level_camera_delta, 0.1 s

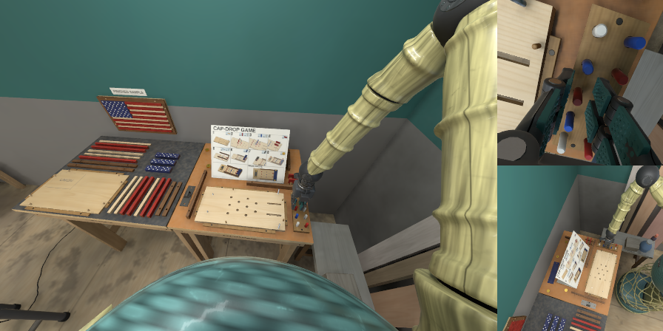R 232 696 419, -1 100 0, 99 1 -11, 26. Base. Camera 1604, 0 72 70, 100 0 0

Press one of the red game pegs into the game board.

R499515500500500500500 B500500500
